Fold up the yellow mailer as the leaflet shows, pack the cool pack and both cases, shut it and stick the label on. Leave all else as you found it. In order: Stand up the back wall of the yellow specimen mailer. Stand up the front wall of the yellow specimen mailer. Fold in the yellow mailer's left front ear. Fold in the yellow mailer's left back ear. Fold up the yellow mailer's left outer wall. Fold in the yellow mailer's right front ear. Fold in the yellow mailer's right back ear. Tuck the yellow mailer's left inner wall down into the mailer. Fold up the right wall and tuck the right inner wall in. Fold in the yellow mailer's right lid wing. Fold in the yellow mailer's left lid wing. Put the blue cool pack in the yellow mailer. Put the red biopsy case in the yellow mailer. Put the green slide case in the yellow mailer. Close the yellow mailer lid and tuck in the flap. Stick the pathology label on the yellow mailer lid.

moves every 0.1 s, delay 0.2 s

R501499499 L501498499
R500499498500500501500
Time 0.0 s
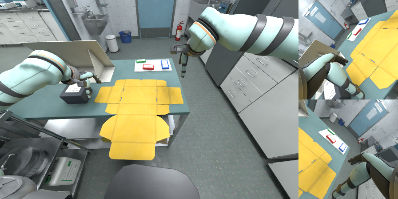C551 R535567347500600500511500599081t513490603i518589604m503590605e597524284 L433584333500600500489500401081t513510603i518411604m503411605e372558267

R496500498499501504500
R490503497497503510500e500505502
R482505496494504517500e499507503
R474504494492507524500e499510504
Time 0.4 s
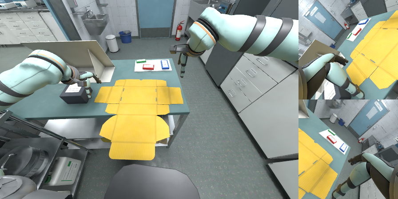C551 R533568347496600499512502599081t513490603i518589604m503590605e597525284 L433584333500600500489500401081t513510603i518411604m503411605e372558267

R466502493489510531500e499511504
R461499492484513537500e498517506
R457491493480517544500e500520505
R456483496474521549500e500522505
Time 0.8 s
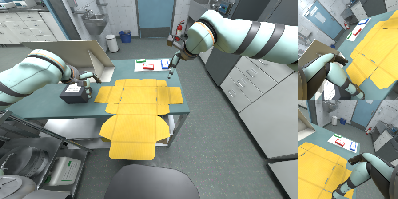C551 R519569344457589487520523595081t513490603i518589604m503590605e597528286 L433583333500600500489500401081t513510603i518411604m503411605e372558267

R459472501467524554500e499523505
R467462508461528558500e500527504
R480455519454531561500e500529503
R496454530447531564500e500531502
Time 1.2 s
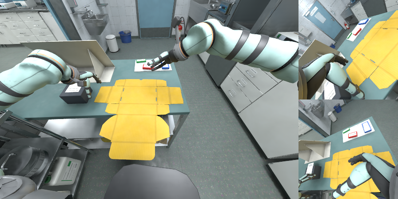C551 R499558344405527486511573567081t513490603i518589604m503590605e596536288 L433584333500600500489500401081t513510603i518411604m503411605e372558267

R514458541442531566500e500531501
R530470549438529566500e499530500
R541486552437526566500e498527500
R545502549437524565500
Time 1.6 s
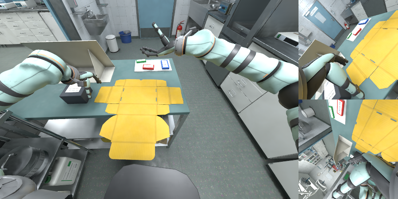C551 R500538361427449545444583504081t513490603i518589604m503590605e597548289 L433584333500600500489500401081t513510603i518411604m503411605e372558267

R543517541440522562500
R538528531443520558500e496513500
R530536521447518554500e496507501
R522540512452518550500e496503502 L500499498
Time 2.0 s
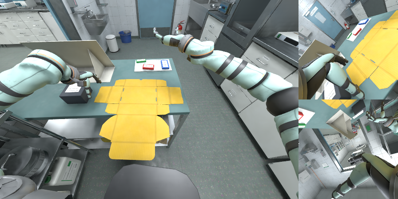C551 R520542383494484599400494493081t513490603i518589604m503590605e596557288 L433583333500600500489500401081t513510603i518411604m503411605e372558267

R516541505456518545500e496502502
R511539499460518539500e496500502
R507536494466517533500e496499502
R505531491471515527500e497499502
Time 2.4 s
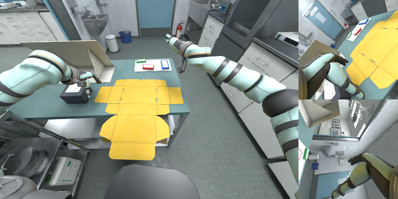C551 R529563388505555584432440543081t513490603i518589604m503590605e595559289 L433584333500600500489500401081t513510603i518411604m503411605e372558267

R503525490475513522500e497499502
R502519490480511516500e497499502
R501513492486509511500e497499502
R501507494492505507500
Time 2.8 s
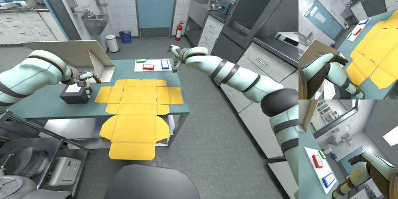C551 R531577384493584554469447579081t513490603i518589604m503590605e594559289 L433584333500600500489500401081t513510603i518411604m503411605e371558267

R501502496496502503500
hold
hold
hold
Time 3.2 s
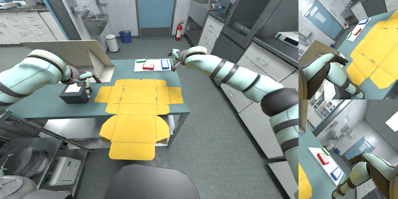C551 R531581381489589545479454586081t513490603i518589604m503590605e594558289 L433583333500600500489500401081t513510603i518411604m503411605e371558267

hold
hold
R501496498
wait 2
R501502498 L501501500501501500500m500501500
R501519499t500506501i500494501m500494500 L501516505505509499500t500494501i500506501m500506500
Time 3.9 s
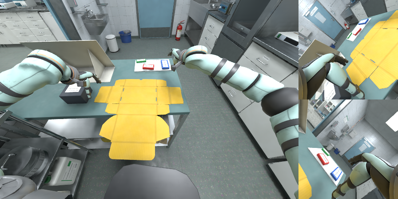C551 R531580381489589545479454586081t513490603i518589604m503590605e594558289 L433584333500600500489500401081t513510603i518411604m503410605e371558267

R501538499501500500500t500511501i500489501m500488500 L501533509509517497500t500489501i500511501m500512500
R501547499t500511501i500488501m500488500 L500540510511520496500t500489501i500512501m500512500
R500548498t500512500i500489500m500488500 L500541508511520496500t500488500i500511500m500512500
R501546498t500511500i500489500m500488500e492525495 L501543507510517497500t500489500i500511500m500512500e513548477
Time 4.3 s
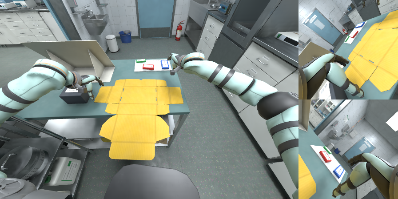C551 R531589381489588545479453586076t513495604i518583605m503584605e593564288 L433591335503600506476507403076t513505604i518417605m503416605e371568263

R501540498t500512500i500489500m500488500 L501541505509513498500t500488500i500511500m500512500
R501523498t500506500i500498500m500498500 L501525502505508500500t500494500i500502500m500502500
R501507499t501520497i500489499m500494499 L501508500t501480497i500511499m500506499
Rt500502500i500497500m500497500 Lt500498500i500503500m500502500
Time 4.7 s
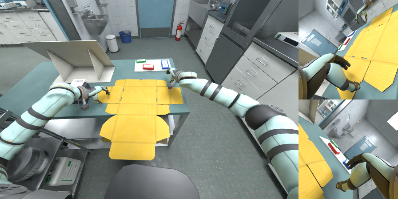C551 R531609381489588546479453586047t513509605i518569606m503569605e591575286 L434611339511598519453522414047t513491605i518431606m504432605e376588253

Rt500509499i500491499m500494499 Lt500491499i500509499m500506499
Rt499494501i500502500m500499500 Lt499506501i500498500m500501500
hold
L501497498
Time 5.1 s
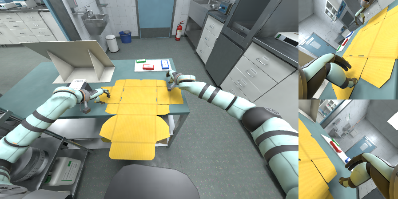C551 R531612381489588546479453586030t513519604i518561605m504563605e590577286 L434613340511597520451523416030t513480604i518439605m504437605e377589252

L502496498
hold
hold
R500503498 L501503498
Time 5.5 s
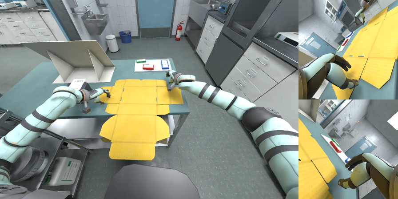C551 R531612381489588546479453586037t512515605i518564605m504564605e590577286 L434612340511597520451523416037t512485605i518436605m504436605e376589252

R500508497 L502508498
R499509497 L503509500
R498508496499499500500 L504507502
R495504494499498500500 L507503505
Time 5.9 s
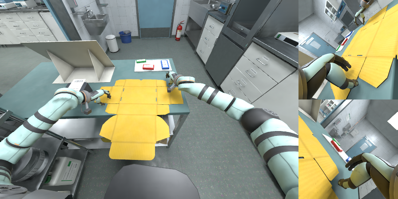C551 R531614381489588546479453586037t512514605i518564605m504564605e590578285 L434615339511597520451523416037t512485605i518436605m504436605e377590252

R494501491498497499500t501499500 L509500507501500499500
R501501487497497499500 L510499508
R510501484496498499500t502497500 L509499507t501500500
R514501485495498499500t501496500 L508499506
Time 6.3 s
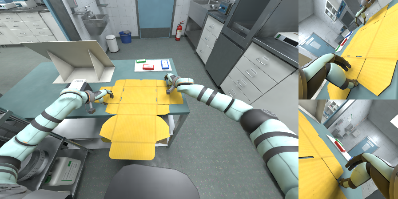C551 R528616378488589543475455586034t512517604i518564605m504564605e590579285 L437617342512597520451524416037t512486605i518436605m504436605e379593254

R513500486495498499500t501494500 L507499505
R512500487496499499500t501493501 L507499505501499500500
R513501485496499499500t501493501e514489495 L509499507t502498500
R521501477493498498500e522484491 L515499514501498500500
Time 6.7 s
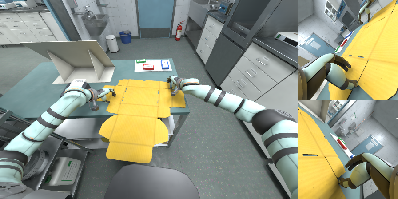C551 R534616372489592537472461588034t513517604i518564605m504564605e596576283 L440617345512597520451524416038t512487605i518436605m504436605e381594258

R529502469491498497500t500492501e529482485 L521499522501497499500
R532502465493498498500 L526499527501495499500
R531502464496498499500 L528499529502495499500t503497499
R528502464498497499500 L530499527502496500500t504497500
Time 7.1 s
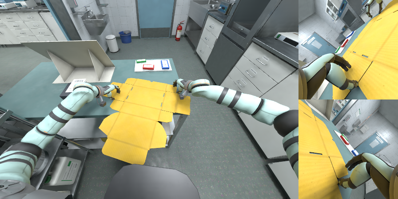C551 R543616361491596528469471590036t513516604i518564605m504564605e606570279 L447616353512597521454524415038t511487605i518436605m504436605e387596265

R525502464498496499500t500493500 L532499525502497500500
R523503465498494500500 L533499523
R521505465498492500500t499492500 L534499522502500499500
R517503464498492499500t499498500 L536499520502501499500t501501500
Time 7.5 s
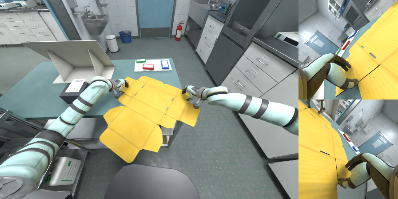C551 R554617346491597524464474590038t513513604i518564605m504564605e618565266 L460616365511597524459526413035t514484604i518436605m504436605e400600277

R515500462498492499500t500503500 L537499517503502498500
R513499462499491500500t500505500 L537498514505502498500t500502500
R510499461499490500500 L538498512506502497500
R508499462498490499500t500503500 L539498511506502496500
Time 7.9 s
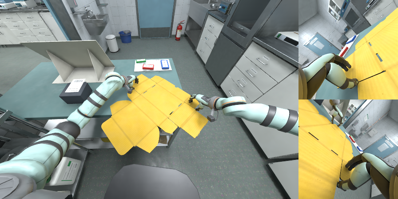C551 R562618330489597521453476585041t513510604i518564605m504564605e626558253 L475616373513596526457529414035t514484604i518436605m504436605e412600286

R506499464498490499500 L540498511507501496500t500502500
R503499466499490500500 L540498511507501496500t500502501
R499499469499491500500 L539498512507501496500
R496499474499491500500 L538498514508500496500
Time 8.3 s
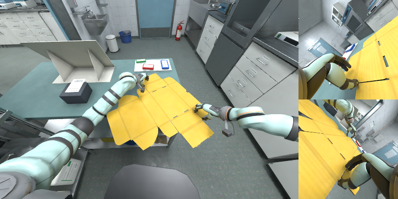C551 R565618314487598518441478578037t513514604i518564605m504564605e631549243 L493616379518592534457539418037t513485604i518436605m504436605e425600291

R494499479499492500500 L537499516509498496500
R491499485500493500500 L537499519510498495500
R489499492500494500500 L537499523511498494500
R487499500499496500500 L536499529512499494500
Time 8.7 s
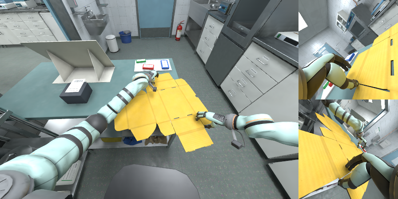C551 R563618304485598516432478570037t513514604i518564605m504564605e632544238 L510615386523587545460550423037t512486605i518436605m504436605e440599294

R486499507500498500500 L532498530512501494500
R490499506500499500500 L520499517t501501500
R496497501 L506499503
R500490496 L496493501501500499500
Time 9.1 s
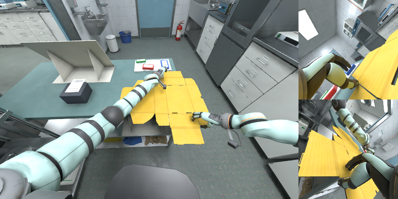C551 R558619305484598515428479566037t513514604i518564605m504564605e631545241 L525614398530576557464564432037t513486605i518436605m504436605e459589297

R502486494 L492489503501499499500
R501489496e500488498 L494491501
L497496499t500500499
hold
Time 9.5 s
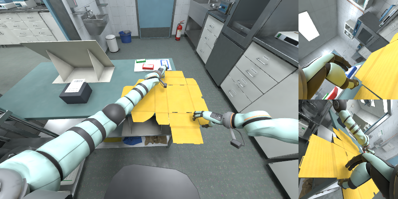C551 R559615304484598515428479566037t513514604i518564605m504564605e631542240 L525612400530576558465565433038t513486605i518436605m504436605e462587298

Lt499499500
hold
hold
L497498498
R497499498 L496498498
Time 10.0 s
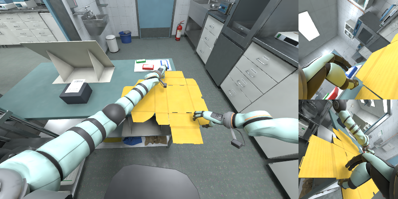C551 R559615304484598514428479566037t513514604i518564605m504564605e630541240 L525612400530576558465566433037t513486604i518436605m504436605e462586298

hold
R498499499 L498497498
hold
hold
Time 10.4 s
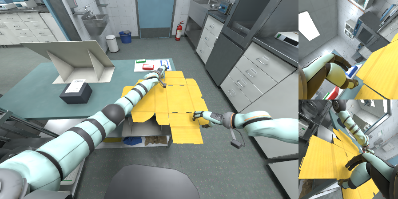C551 R559615304484598514428479566037t513514604i518564605m504564605e631542240 L524612400530576558465566433037t513485605i518436605m504436605e461587298

R506500498500502500500 L494500500
R512503497500504500500 L491502501500499500500
R508507499500504500500 L493503499
R502509501 L497504497
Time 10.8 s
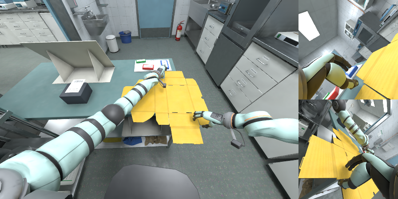C551 R560615304484598515429479567037t513514604i518564605m504564605e631541239 L523612400530576558465566433037t513485605i518436605m504436605e460587298

R500506503500502500500 L498503496
R500501504 L497500494499500501500
R504499505500504499500 L492498493498499501500
R508498505501506499500 L488498492497499501500t500501500
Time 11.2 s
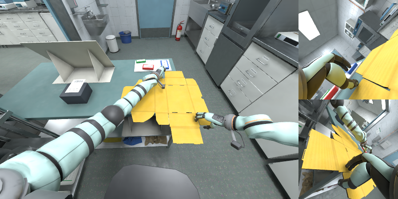C551 R562619304485598515432479570037t513514604i518564605m504564605e631544239 L522615400529576559466565433037t512485605i518436605m504436605e460589298

R506498503 L491498493
R502497500500501500500 L496497497t501502500
R500490495500499500500 L499493502
R499484492500498500500 L499488505501499499500
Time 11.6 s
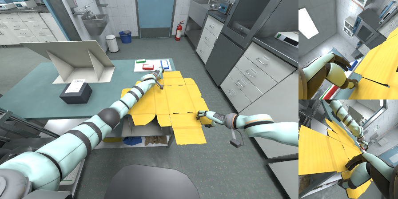C551 R565619307486598516436479574038t513514604i518564605m504564605e631545238 L519615397527578556466563430036t512485605i518436605m504436605e455592297

R498488494 L498490503
R498495497 L498494500501500500500t500499500
hold
hold
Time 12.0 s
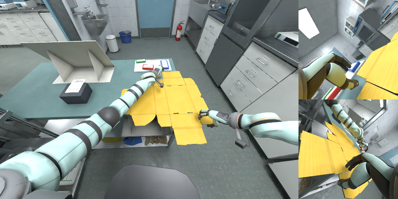C551 R566615305486598516435479573037t513514604i518564605m504564605e631540236 L519612399528577557467563430038t513486605i518436605m504436605e455591298

hold
hold
L500498499
L500499499
hold
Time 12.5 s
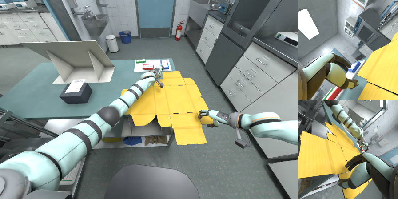C551 R566615305486598516435479573037t513514604i518564605m504564605e631540236 L518612399527577557466564431037t513485605i518436605m504436605e455591298

hold
hold
hold
Re502508498
Re503514495
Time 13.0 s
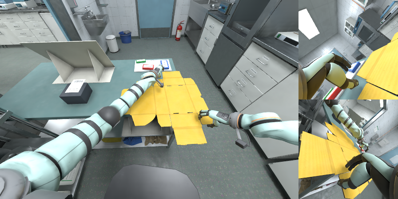C551 R566615305486598516435479573037t513514604i518564605m504564605e631540236 L519612399527577557466564431037t513485605i518436605m504436605e456590298

Re503518493 Le501499501
Re503520491
Re502522491
Re501525491
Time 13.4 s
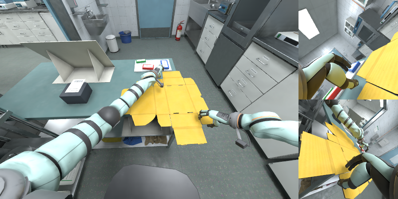C551 R565615305486598516435479573037t513514604i518564605m504564605e632545233 L519612399527577557466564431037t513485605i518436605m504436605e455590298

Re501530488
Re499534488
Re496541487
Re492547487
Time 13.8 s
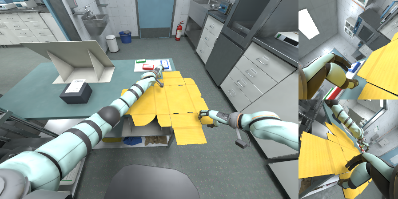C551 R565615305486598516435479573037t513514604i518564605m504564605e633555228 L519612399527577557466564431037t513485605i518436605m504436605e455590298

Re488552487
Re482556489
Re475557491
Re469556494
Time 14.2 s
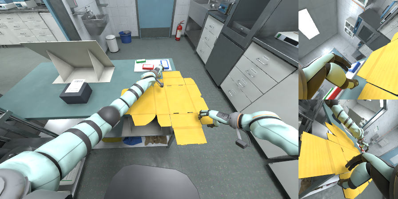C551 R565614304486598516435479573037t513514604i518564605m504564605e630574222 L519612399527577557466564431037t513485605i518436605m504436605e455590298

Re464554498
R500491500t500496500i500504500m500505500e469540506 L498492498t500504500i500496500m500496500
R504466505t500491500i500510500m500510500e496505519 L497473497t500510500i500491500m500490500
R512444508501501499500t500485500i500515500m500515500e520473526 L494459495t500515500i500486500m500485500
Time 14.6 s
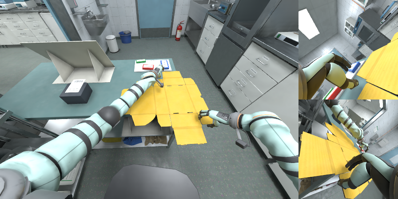C551 R566614305485598516435478573037t513514604i518564605m504564605e617598219 L519611399527577557466563431037t513485605i518436605m504436605e456590298

R523439508501503500500t500483500i500517500m500517500e527462519 L487462490499501500500t500517500i500483500m500483500
R533444506502504501500t500483499i500516499m500517500e523463509 L482471484498501501500t500517498i500485499m500483500
R542452503503505502500m500511500e517471497 L479480480498502501500t500511498i500490499
R547459500503506502500e512478491 L477487479498502501500i500495499
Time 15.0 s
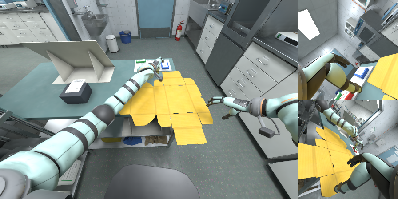C551 R574592308486597517437477574072t513497605i518582606m503582605e621592226 L515597396527578556465563430071t513502605i518418606m503419605e449590299

R549463500503507502500e509482492 L476490479497502501500
R551465503504508501500e508483496 L476491480497502501500
R554466506504508501500e507482500 L476492481498502501500
R555466507503507502500e507480504 L475491481498501501500
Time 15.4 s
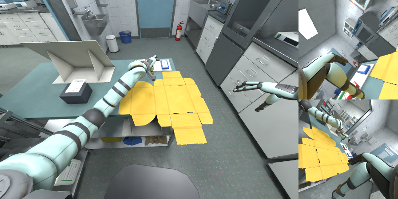C551 R594575309484596523445472578081t513490603i518589604m503589605e627582224 L506592387527580553462559429081t513510603i518411604m503411605e438594298

R555466507503507501500e507478508 L475491480497501501500
R556466507504508501500e506477510 L476492479497502501500
R555465507504508501500e506473512 L476491480497502501500
R555465507503508501500e505470515 L476491480497502501500
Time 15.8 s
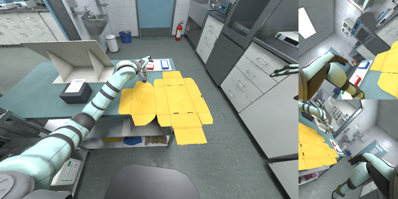C551 R619560312484594530454466582081t513489603i518589604m503590605e630573225 L496588378527583549460556428081t513510603i518411604m503410605e427597294

R556466508503508501500e503469519 L476491480497501501500
R556465508504508501500e501465522 L476490480498501501500
R556466508504508500500e498461526 L476491480497502501500
R549470506503508500500e495463529 L479492482497502501500
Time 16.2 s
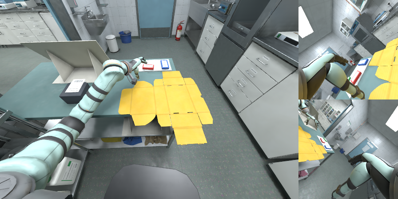C551 R643545316484592536464461585081t513489603i518589604m503590605e632560231 L486585370527585546457553427081t513510603i518411604m503410605e417597291

R527482502e496477520 L487496490
Re498494507
hold
R500499499
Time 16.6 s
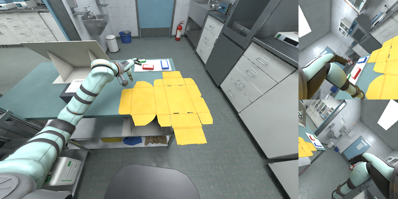C551 R660536318485590540471457586081t513489603i518589604m503590605e631547241 L479583364526586543455550426081t513510603i518411604m503410605e409596288

hold
hold
hold
hold
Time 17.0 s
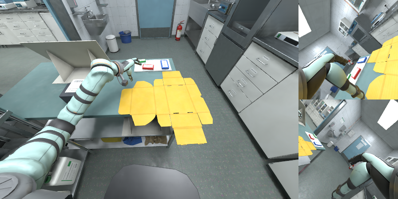C551 R660536318486591540471458586081t513489603i518589604m503590605e631546241 L479583364526587543455550426081t513510603i518411604m503410605e408595288

hold
L498499500
hold
hold
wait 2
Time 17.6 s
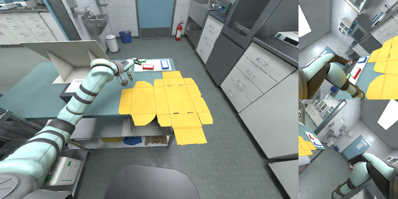C551 R660536318487591540471458586081t513489603i518589604m503590605e631546241 L479583364526587543455550426081t513510603i518411604m503410605e408595288

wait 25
B500497503
B499492508
B499487512
B499482516
B499478520
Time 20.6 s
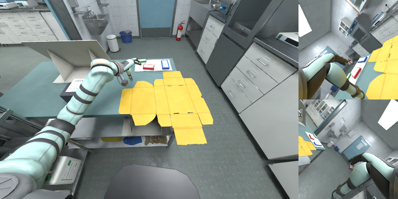C551 R660536318487591540471458586081t513489603i518589604m503590605e632546241 L479583364527586543455550426081t513510603i518411604m503410605e409595288

B498474524
B498469528
B498465533
B498461537
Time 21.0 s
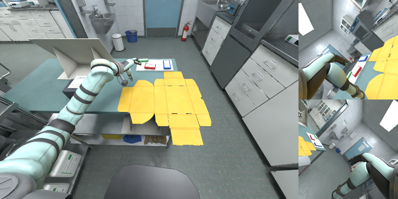C551 R660536318487591540471458586081t513489603i518589604m503590605e631546241 L479583364526587543455550426081t513510603i518411604m503410605e408595288

B498457540
L501498499 B498453543
B498450546
B498446550
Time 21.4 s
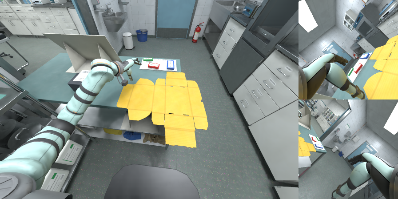C551 R660536318487591540471458586081t513489603i518589604m503590605e631546241 L479583364527586543455550426081t513510603i518411604m503410605e409595288

B498443553
B498440555
B498438557
B499435560
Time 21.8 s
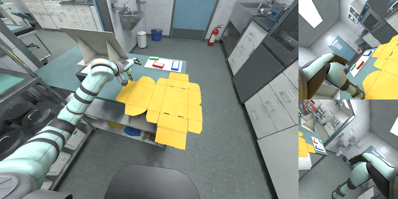C551 R660536318487591540471458586081t513489603i518589604m503590605e631546241 L479583364527586543455550426081t513510603i518411604m503410605e409595288

B499432563
B498431564
B498430565
R499498499 B499428566
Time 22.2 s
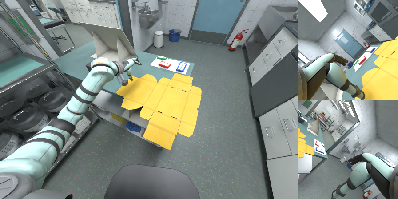C551 R660536319487591540471458586081t513489603i518589604m503590605e631546242 L479583364527586543455550426081t513510603i518411604m503410605e409595289

B499427568
B498426569
B498426569
B499425569
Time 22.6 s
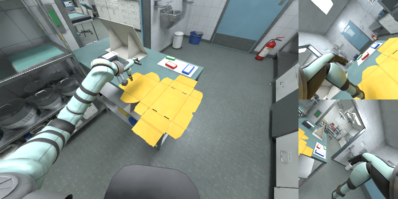C551 R660536319487591540471458586081t513489603i518589604m503590605e631546242 L479583365527586543455550426081t513510603i518411604m503410605e409595289

B499425569
B499426568
B499427568
B498429567
